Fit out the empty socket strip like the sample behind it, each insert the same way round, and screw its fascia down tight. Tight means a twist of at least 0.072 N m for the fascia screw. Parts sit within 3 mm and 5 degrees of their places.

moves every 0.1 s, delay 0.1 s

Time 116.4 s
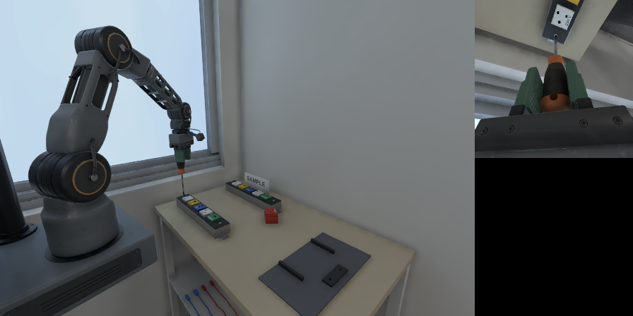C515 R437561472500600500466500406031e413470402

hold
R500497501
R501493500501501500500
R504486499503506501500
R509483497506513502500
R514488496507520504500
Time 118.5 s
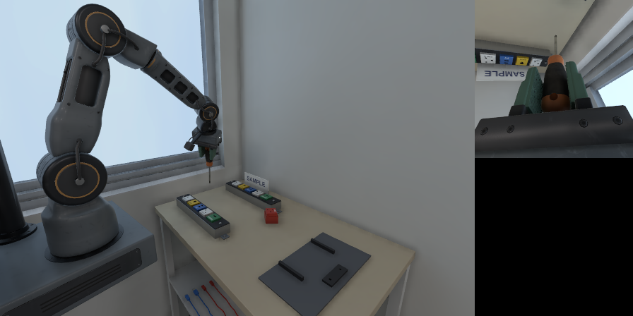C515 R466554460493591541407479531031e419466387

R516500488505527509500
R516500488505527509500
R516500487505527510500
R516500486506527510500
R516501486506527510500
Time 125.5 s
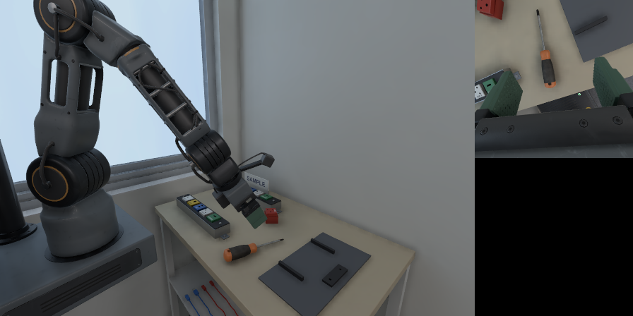C515 R501569378544584531542511410093e422465367

hold
hold
hold
hold
hold
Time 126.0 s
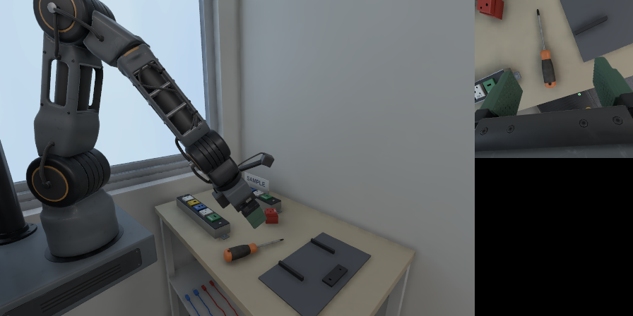C515 R501569378544584531542511410093e422465367

hold
hold
hold
hold
hold
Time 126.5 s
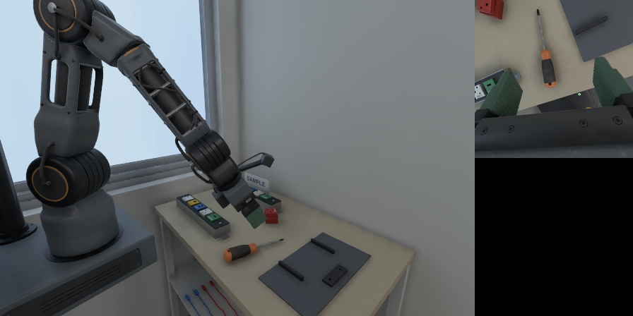C515 R501569378544584531542511410093e422465367

done
